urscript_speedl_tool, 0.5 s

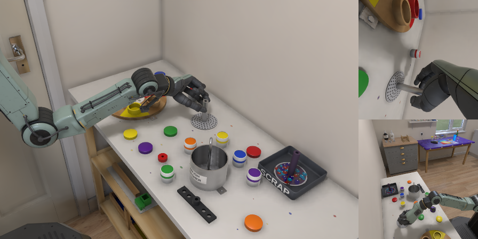R 98 719 1015, 81 57 -12, 15 0 99, 31, tips 19 31 149, 30 82 150, 8 81 150, -14 48 79. Base. Camera 796, 1 61 79, 100 -2 0

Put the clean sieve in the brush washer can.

speedl(in_tool([-0.001, 0.001, 0.005, 0.00, 0.00, 0.00]), a=5)
rq_move(255)
set_thumb([0.000, 0.010, 0.000])
set_index([0.000, -0.011, -0.001])
set_middle([0.000, -0.013, -0.001])
set_ring([0.000, 0.000, 0.000])
set_base([0.000, 0.000, 0.000])
